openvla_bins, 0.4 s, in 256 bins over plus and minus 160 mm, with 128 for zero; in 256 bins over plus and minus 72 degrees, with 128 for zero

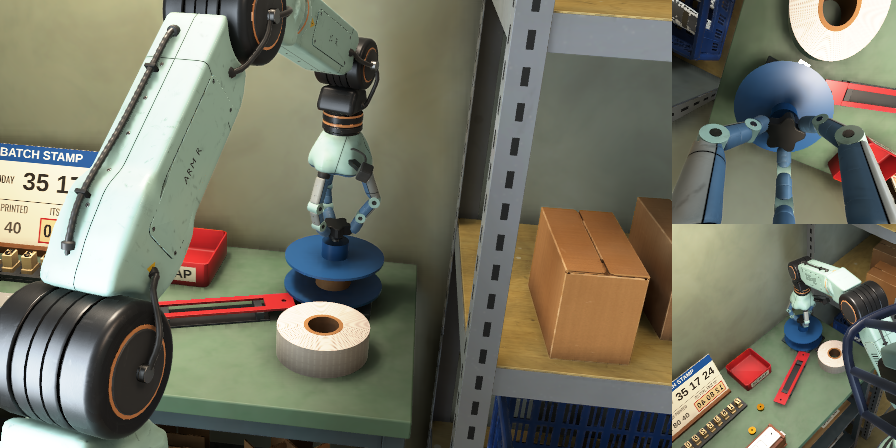R 1 -2 1279, -5 91 41, -99 -11 11, 37, tips 0 -27 146, 23 14 146, -23 13 146. Base. Camera 659, 5 -91 -41

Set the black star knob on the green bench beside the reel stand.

128 127 127 133 53 95 40 128 128 128 128 128 128 128 128 128 128 128 128
